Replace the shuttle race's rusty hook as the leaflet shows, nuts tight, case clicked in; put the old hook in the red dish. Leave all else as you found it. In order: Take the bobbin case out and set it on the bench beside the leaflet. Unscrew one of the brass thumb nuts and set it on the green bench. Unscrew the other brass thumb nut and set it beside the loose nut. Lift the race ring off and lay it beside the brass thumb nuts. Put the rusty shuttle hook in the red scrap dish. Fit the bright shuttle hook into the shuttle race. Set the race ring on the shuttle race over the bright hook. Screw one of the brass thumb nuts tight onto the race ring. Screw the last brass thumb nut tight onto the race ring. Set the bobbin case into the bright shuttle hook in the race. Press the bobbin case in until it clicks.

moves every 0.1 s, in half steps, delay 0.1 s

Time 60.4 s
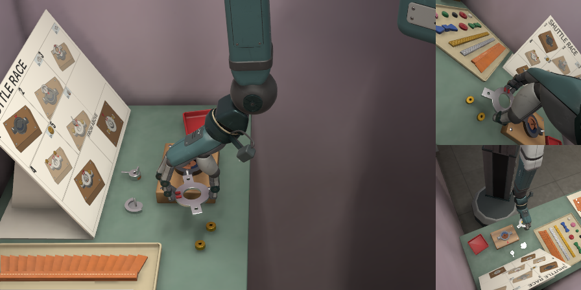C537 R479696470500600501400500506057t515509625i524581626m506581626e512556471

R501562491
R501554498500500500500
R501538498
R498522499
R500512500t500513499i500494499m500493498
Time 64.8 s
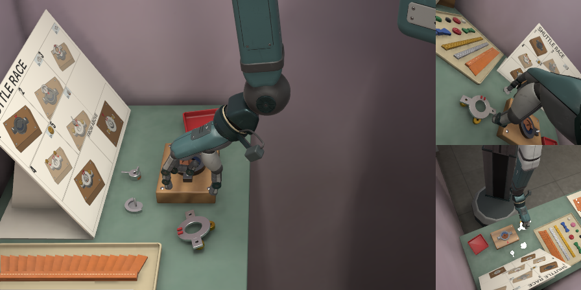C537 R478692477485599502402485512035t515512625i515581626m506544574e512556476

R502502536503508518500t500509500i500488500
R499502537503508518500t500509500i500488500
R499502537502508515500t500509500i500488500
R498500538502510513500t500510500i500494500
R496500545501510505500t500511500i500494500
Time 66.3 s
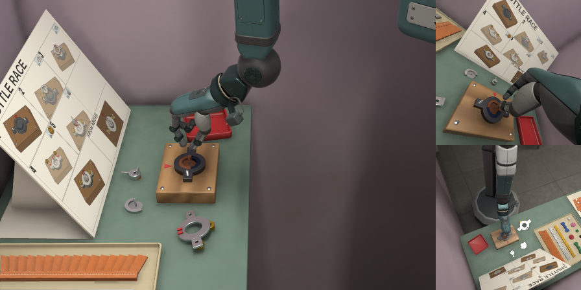C537 R475693507487599505407486535001t515534623i516557624m506544574e517557496

R501504503500500500500t500500501
hold
R500502500
hold
R500500500
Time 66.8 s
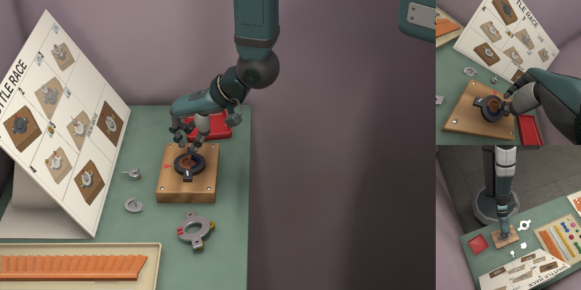C537 R475694508487599505407486535003t515534625i516559625m506544574e517558496

R500502500
R500510500
R500518500
R499528502
R499532502
R500526500
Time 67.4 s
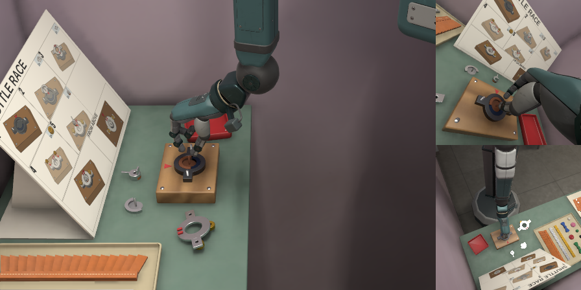C537 R475698508487599505407486535003t515534625i516559625m506544574e517563496

R500514500
R500506500
hold
hold
Rt500506500i500496501
Ri500496500
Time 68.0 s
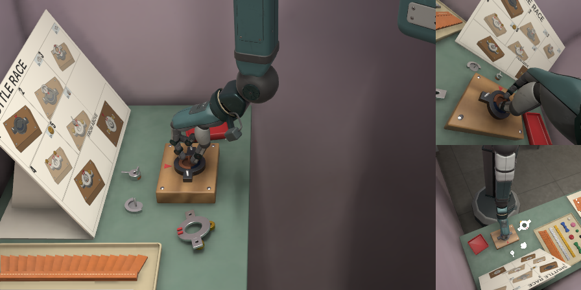C537 R475701508487599505407486535003t515534625i516559625m506544574e517565496

Rt500506500i501494500
Rt500502499i501495499
Rt500502499i500497499m500500499
Rm500500498
R500498500i500500499
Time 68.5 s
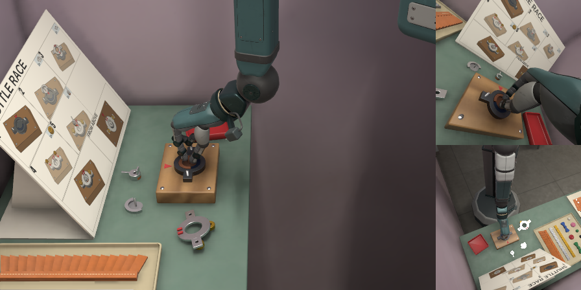C537 R475701508487599505407486535000t515537625i516554625m506544574e517565496

R500494500m500500498
R500488500
R500484500
R500480500i500498500
R502478501
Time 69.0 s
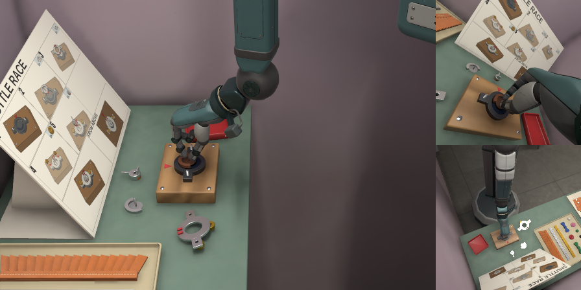C537 R475698508487599505407486535000t515538624i516555625m506544572e517562496

R502478501
R500488500
hold
hold
hold
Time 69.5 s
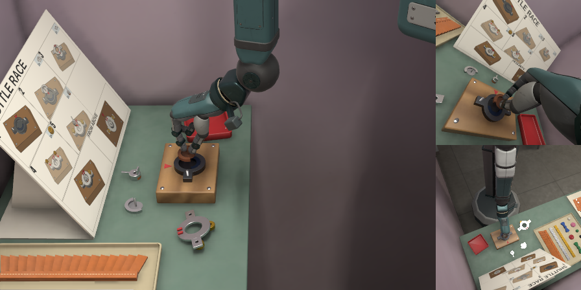C537 R475695508487599505407486535000t515538624i516554625m506544572e517559496

R500492504
R501484510500502500500
R505486526500506500500
R510492548500510500500
R514496574500516500500
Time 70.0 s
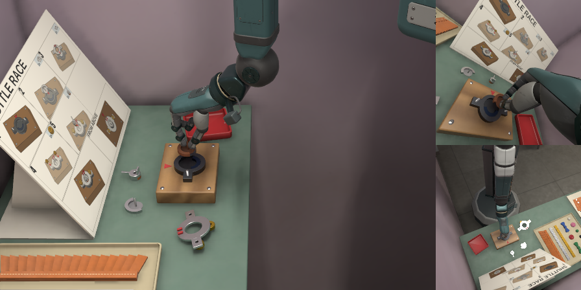C537 R476693511487599505408486537000t515538624i516554625m506544572e518557499

R517498592500520500500
R519500605500522500500
R520500610500522500500
R519500605500520500500
R519502593500518500500
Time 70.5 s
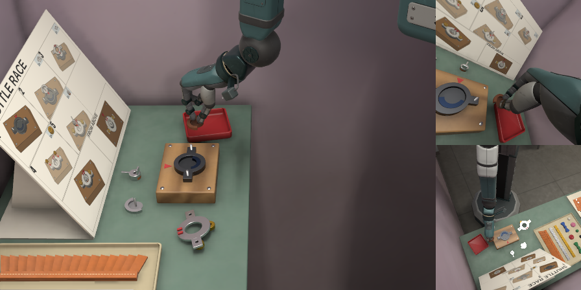C537 R480693536488599507417486553000t515538624i516554625m506544572e526558513

R516512570500514500500
R512520549501508498500
R507522527501504498500
R503520511
R501512503
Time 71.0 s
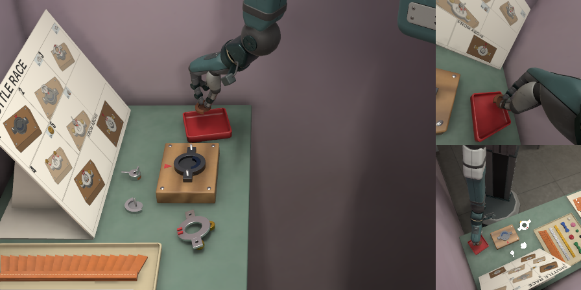C537 R482697550490599508421487561000t515538624i516554625m506544572e529563518

hold
hold
R502506501
R502516504
R502532504
